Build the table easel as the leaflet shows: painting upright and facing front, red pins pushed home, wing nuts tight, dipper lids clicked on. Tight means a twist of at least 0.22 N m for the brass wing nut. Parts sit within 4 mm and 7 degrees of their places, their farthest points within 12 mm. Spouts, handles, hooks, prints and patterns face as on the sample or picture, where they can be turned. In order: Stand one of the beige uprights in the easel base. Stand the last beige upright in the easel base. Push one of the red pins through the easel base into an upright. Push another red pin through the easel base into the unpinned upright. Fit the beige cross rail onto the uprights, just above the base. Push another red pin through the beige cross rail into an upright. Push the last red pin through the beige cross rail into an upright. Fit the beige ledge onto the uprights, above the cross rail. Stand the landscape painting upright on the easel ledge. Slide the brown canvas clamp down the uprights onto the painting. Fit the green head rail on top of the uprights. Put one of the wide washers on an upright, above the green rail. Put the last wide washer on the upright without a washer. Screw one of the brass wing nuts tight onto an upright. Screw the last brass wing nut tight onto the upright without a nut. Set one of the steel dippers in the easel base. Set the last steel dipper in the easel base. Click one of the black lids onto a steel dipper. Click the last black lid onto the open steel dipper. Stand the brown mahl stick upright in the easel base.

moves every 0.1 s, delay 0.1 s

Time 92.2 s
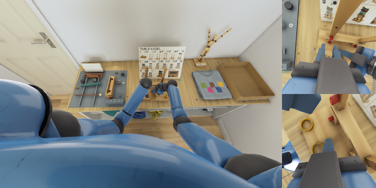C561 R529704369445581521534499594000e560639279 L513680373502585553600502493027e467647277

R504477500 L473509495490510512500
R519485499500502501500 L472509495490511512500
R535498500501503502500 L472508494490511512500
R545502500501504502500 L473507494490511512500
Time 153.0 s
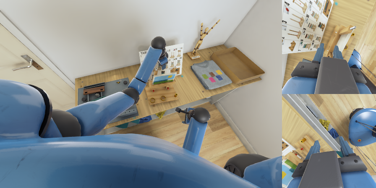C561 R581677301508597524478525406066e554648216 L542641388528593524547508412041e488622313

L476507521507482497500
L474508519506483498500
L471508516505482498500
L468508512505482498500
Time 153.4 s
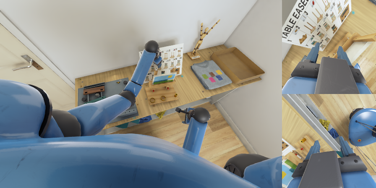C561 R581677301508597524478525406066e554648216 L533644397525589538566513426061e483626311

L467509507504482499500
L466510504503481499500
L465510500502481500500
L464511497501481501500
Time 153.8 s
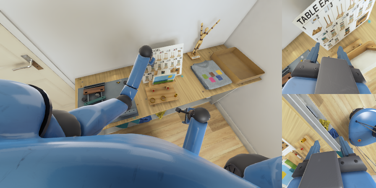C561 R581677301508597524478525406066e554648216 L517649402513585550586515452061e478631306

L464511494500481501500
L464511492500481501500
L463511490500481501500
L463511489500482501500
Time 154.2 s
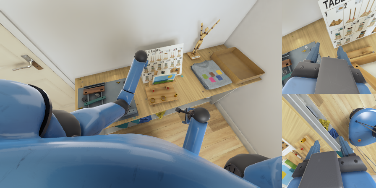C561 R581677301508597524478525406066e554648216 L501653399497585553596516479061e474636301

L464511488500482502500
L464512487499481502500
L464512488500481502500
L464511489501481502500
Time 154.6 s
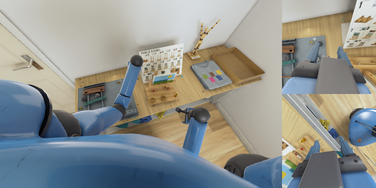C561 R581677301508597524478525406066e554648216 L485659394481585549598518506061e470640296

L464512488501481502500
L463512489502481501500
L463513491503482501500
L462513492503482502500
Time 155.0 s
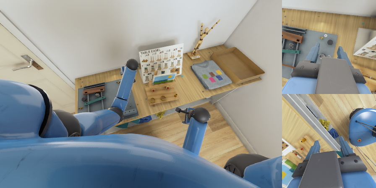C561 R581677301508597524478525406066e554648216 L469664389466584543592520535061e466642292

L461515492503481502500
L461515493504482502500
L461515494504482502500
L460515494505482501500
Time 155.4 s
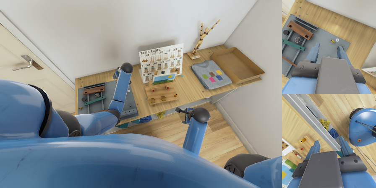C561 R581677301508597524478525406066e554648216 L452671386453580536578519560061e462644289

L459515494505482501500
L459515494504482501500
L460515494505482501500
L461514493505482501500
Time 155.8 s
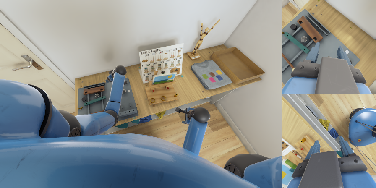C561 R581677301508597524478525406066e554648216 L436677383444578528561516578061e458644289

L461514492504482501500
L461512492504482501500
L462511492504481500500
L464510491504481500500
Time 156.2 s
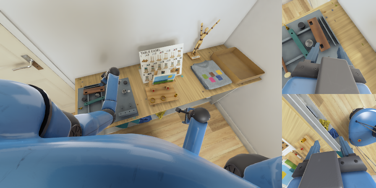C561 R581677301508597524478525406066e554648216 L416684380436575515533510594061e454643291

L465508490504482501500
L465508489503482501500
L466508489503482500500
L469510489503483500500
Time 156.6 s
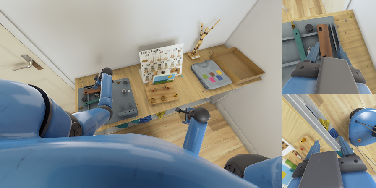C561 R581677301508597524478525406066e554648216 L402688376433574502508505600061e449641296

L472513489503484501500
L479515491502487501500
L488515494501493500500
L495511497501497500500
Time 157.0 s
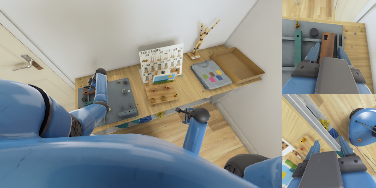C561 R581677301508597524478525406066e554648216 L389693371434574488483501598061e444638301

hold
hold
hold
hold
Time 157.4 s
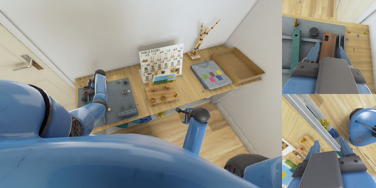C561 R581677301508597524478525406066e554648216 L387697370435574486478500598061e443637302

L500504500
L500509500
L501515500499500500500
L501518500
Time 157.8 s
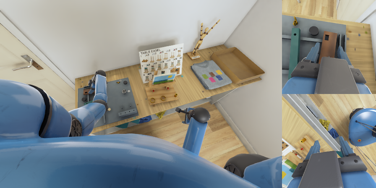C561 R581677301508597524478525406066e554648216 L387700370435574485478500598061e443637303

L501515500
L500511500
L500506500
L500502500
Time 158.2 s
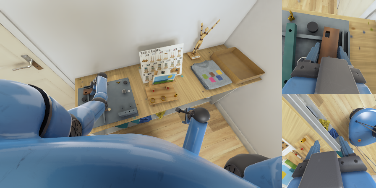C561 R581677301508597524478525406066e554648216 L387706370435574485478501598061e443635305

hold
hold
L500500500500500499460
L500500500500500500460
L500500500500500500460
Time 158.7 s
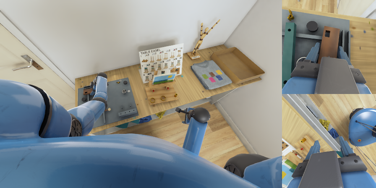C561 R581677301508597524478525406066e554648216 L387706370435575485478501598061e442635306

L500500500500500500460
L500499500500500500490
L500493500500500500490
L501486500500500500490
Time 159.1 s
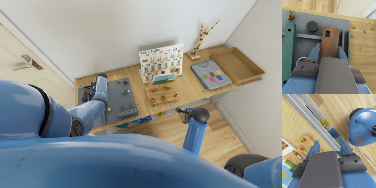C561 R581677301508597524478525406066e554648216 L387706370435574485478501598055e442635306

L502476501500502500500
L506469502500504500500
L517469506500509500500
L527474509499514500500
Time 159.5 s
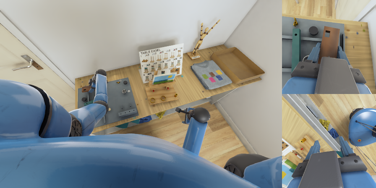C561 R581677301508597524478525406066e554648216 L389696371435575487481500598055e444638301

L533480511499517500500
L534484510500518499500
L534486508500519499500
L534487507499519500500
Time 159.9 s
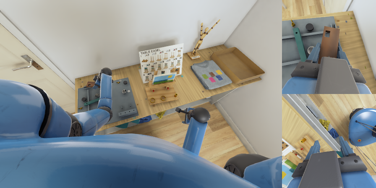C561 R581677301508597524478525406066e553648216 L404686376434575506510501600055e449642294

L535486506499518500500
L535486505499518499500
L535486505499518499500
L535485504499518499500
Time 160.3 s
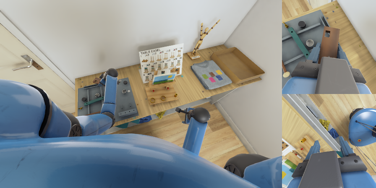C561 R581677301508597524478525406066e554648216 L419680378439576523537502593055e454645286

L535484503499519499500
L535483503499519499500
L535483503499518499500
L535483503499518499500
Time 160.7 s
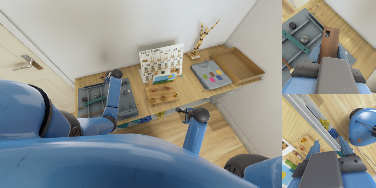C561 R581677301508597524478525406066e554648216 L435673380449577538562503578055e456647281

L536483502498518499500
L537483502498518499500
L536482503499519498500
L536482504500519498500
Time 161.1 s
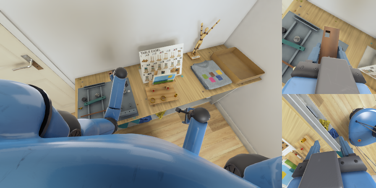C561 R581677301508597524478525406066e554648216 L451666381462579549581504558055e458647279

L537482504500518498500
L537481504499518498500
L537480504499518498500
L538479505500518498500
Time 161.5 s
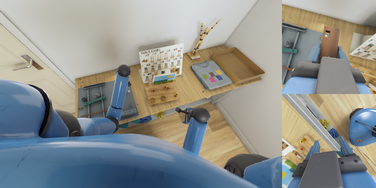C561 R581677301508597524478525406066e554648216 L468657383479580556595502533055e460647280

L539479505500519498500
L539479505501519498500
L539478506501518498500
L539478505501518498500
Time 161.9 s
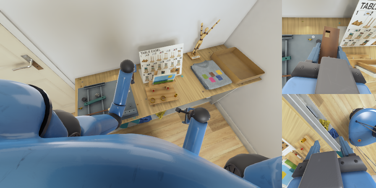C561 R581677301508597524478525406066e554648216 L485648385498580560600499505055e464645285

L539478504501519499500
L539478504501519499500
L539478503501518498500
L537479502501518498500
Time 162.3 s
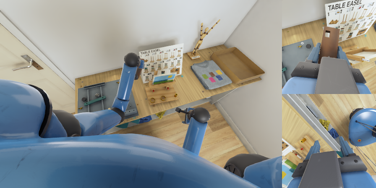C561 R581677301508597524478525406066e554648216 L502639387517579559597497476055e468642292

L536480501501519499500
L536482500501519500500
L535483499501518500500
L534485498501518499500
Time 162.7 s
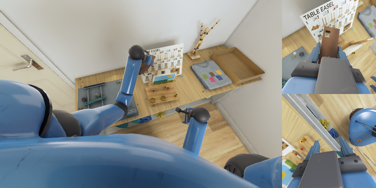C561 R581677301508597524478525406066e554648216 L519630387534578553586497450055e473637300

L533487497502519499500
L531490496502519500500
L530493494501518500500
L529494493501518500500
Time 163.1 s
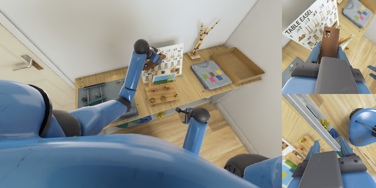C561 R581677301508597524478525406066e554648216 L533625386548577543569498427055e478632305

L528497492501519500500
L527500490501519499500
L526503489501518499500
L525507489501518499500
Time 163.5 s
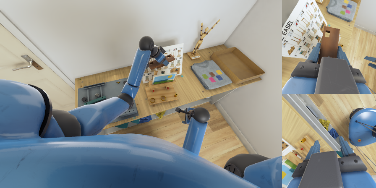C561 R581677301508597524478525406066e553648216 L545625382558576529545499411055e481629308

L523511489500517499500
L519513489500515499500
L513514492501510499500
L506512496501505499500
